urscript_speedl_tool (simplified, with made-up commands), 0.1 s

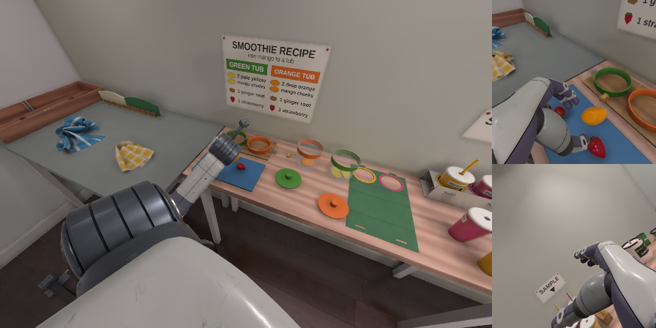R 564 244 -98, 6 2 100, 93 -36 -5, 96, tips 15 -12 123, 21 106 124, 4 106 125, -13 107 122, -28 104 102. L -65 498 561, 32 85 41, 74 5 -67, 51, tips 15 -14 124, 24 -80 125, 7 -80 125, -10 -40 66, -22 -39 59. Base. Head 48 45. Camera 599, 0 71 71, 100 0 0

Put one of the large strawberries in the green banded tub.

right: speedl(in_tool([0.000, 0.000, 0.000, 0.00, 0.00, 0.00]), a=5)
right: rq_move(0)
right: set_thumb([0.000, 0.000, 0.000])
right: set_index([0.000, 0.000, 0.000])
right: set_middle([0.000, 0.000, 0.000])
right: set_ring([0.000, 0.000, 0.000])
right: set_little([0.000, 0.000, 0.000])
left: speedl(in_tool([-0.123, -0.120, -0.014, 0.11, 0.01, -0.37]), a=5)
left: rq_move(120)
left: set_thumb([0.000, 0.000, 0.000])
left: set_index([0.000, 0.000, 0.000])
left: set_middle([0.000, 0.000, 0.000])
left: set_ring([0.000, 0.000, 0.000])
left: set_little([0.000, 0.000, 0.000])
set_base([0.000, 0.000, 0.00])
set_head([0.00, 0.00])
